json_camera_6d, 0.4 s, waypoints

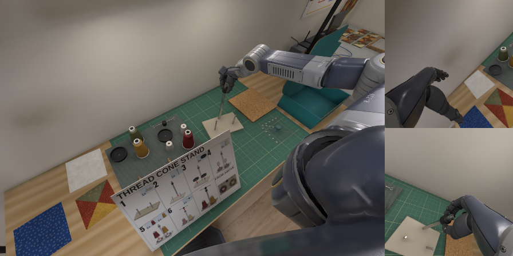R 155 -182 751, 0 58 81, -34 -76 55, 18, tips 14 30 124, 24 65 125, 7 61 125, -10 40 62, -21 39 56. L -509 86 390, 0 58 81, 39 75 -54, 96, tips 15 12 123, 21 -106 124, 4 -106 125, -13 -107 122, -28 -104 102. Base. Head -23 54. Camera 739, 0 -58 -81
{"right": {"position": [0.155, -0.182, 0.751], "rotation": [-0.942, 0.275, -0.194, -0.336, -0.764, 0.550], "gripper": 0.018, "thumb": [0.014, 0.030, 0.124], "index": [0.024, 0.065, 0.125], "middle": [0.007, 0.061, 0.125], "ring": [-0.010, 0.040, 0.062], "little": [-0.021, 0.039, 0.056]}, "left": {"position": [-0.509, 0.086, 0.390], "rotation": [0.922, -0.316, 0.225, 0.388, 0.748, -0.538], "gripper": 0.096, "thumb": [0.015, 0.012, 0.123], "index": [0.021, -0.106, 0.124], "middle": [0.004, -0.106, 0.125], "ring": [-0.013, -0.107, 0.122], "little": [-0.028, -0.104, 0.102]}, "base": [0.000, 0.000, 0.000], "head": [-0.399, 0.948]}

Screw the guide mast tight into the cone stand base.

{"right": {"position": [0.155, -0.181, 0.751], "rotation": [-0.967, -0.204, 0.151, 0.253, -0.783, 0.568], "gripper": 0.002, "thumb": [0.016, 0.037, 0.122], "index": [0.023, 0.061, 0.124], "middle": [0.006, 0.056, 0.124], "ring": [-0.010, 0.040, 0.058], "little": [-0.021, 0.040, 0.053]}, "left": {"position": [-0.509, 0.086, 0.391], "rotation": [0.922, -0.316, 0.225, 0.388, 0.748, -0.538], "gripper": 0.096, "thumb": [0.015, 0.012, 0.123], "index": [0.021, -0.106, 0.124], "middle": [0.004, -0.106, 0.125], "ring": [-0.013, -0.107, 0.122], "little": [-0.028, -0.104, 0.102]}, "base": [0.000, 0.000, 0.000], "head": [-0.396, 0.947]}
